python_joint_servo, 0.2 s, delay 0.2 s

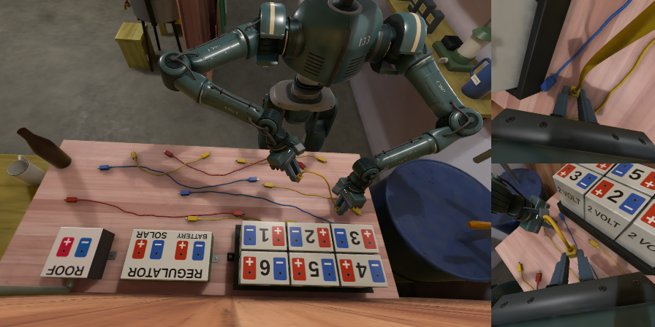R joints 87 58 -100 126 66 -43 23, 437 -105 198, 39 51 -76, 80 -60 1, 16. L joints 75 32 -107 98 51 -58 0, 491 104 29, 35 -8 -93, -93 -17 -33, 17. Torso joints 484. Base. Camera 764 -301 836, -49 4 -87, -2 100 6
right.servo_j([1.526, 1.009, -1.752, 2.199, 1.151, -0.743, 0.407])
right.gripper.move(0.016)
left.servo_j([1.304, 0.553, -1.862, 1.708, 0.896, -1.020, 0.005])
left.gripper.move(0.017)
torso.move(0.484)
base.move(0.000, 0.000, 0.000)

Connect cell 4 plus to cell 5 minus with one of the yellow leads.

right.servo_j([1.541, 0.953, -1.724, 2.101, 1.200, -0.761, 0.401])
right.gripper.move(0.000)
left.servo_j([1.350, 0.567, -1.786, 1.765, 0.979, -1.110, 0.099])
left.gripper.move(0.000)
